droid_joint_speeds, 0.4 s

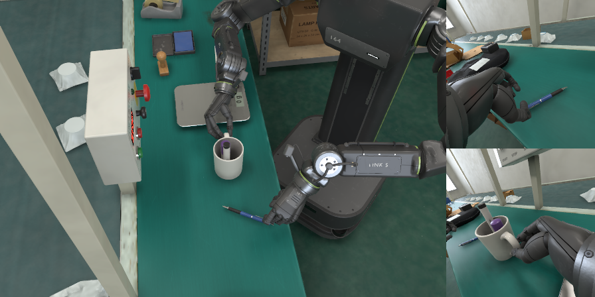R joints 10 50 -25 126 24 -46 97, 512 -165 61, 36 74 -58, 90 -43 0, 8, tips 14 27 104, 18 47 106, 3 48 105, -11 41 103, -23 43 92. L joints 76 34 -87 91 42 -52 91, 637 63 56, 13 -43 -89, -98 -20 -4, 13, tips 14 -21 90, 14 -58 91, 6 -36 63, -8 -34 56, -18 -33 50. Torso joints 599. Camera 1110 297 1025, -47 -37 -81, -61 79 -1

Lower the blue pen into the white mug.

[0.00, 0.00, 0.00, 0.00, 0.00, 0.00, 0.00, 1.00, 0.000, 0.000, 0.000, 0.000, 0.000, 0.000, 0.000, 0.000, 0.000, 0.000, 0.000, 0.000, 0.000, 0.000, 0.000, -0.06, 0.01, 0.04, -0.03, -0.02, 0.03, 0.08, 0.84, 0.000, 0.000, 0.000, 0.000, 0.000, 0.000, 0.000, 0.000, 0.000, 0.000, 0.000, 0.000, 0.000, 0.000, 0.000, 0.000]
